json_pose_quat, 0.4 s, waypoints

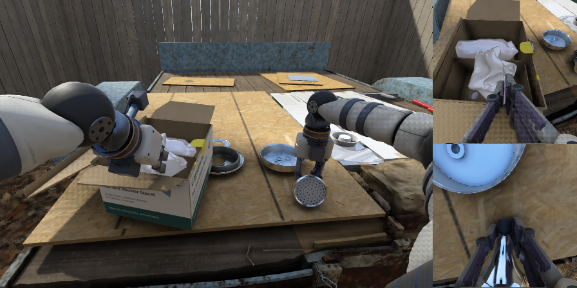R 293 -642 80, 0 0 -100, -83 -56 0, 28. L 480 -292 239, 38 -62 -69, -86 -52 0, 2. Camera 130 -69 486, 58 -67 -46, -75 -66 0
{"right": {"position": [0.293, -0.642, 0.080], "rotation": [0.000, -0.883, 0.470, 0.000], "gripper": 0.028}, "left": {"position": [0.480, -0.292, 0.239], "rotation": [0.193, 0.800, -0.452, 0.344], "gripper": 0.002}}

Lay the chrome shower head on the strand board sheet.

{"right": {"position": [0.294, -0.642, 0.073], "rotation": [0.001, -0.883, 0.470, 0.000], "gripper": 0.019}, "left": {"position": [0.480, -0.291, 0.239], "rotation": [0.193, 0.803, -0.452, 0.338], "gripper": 0.000}}
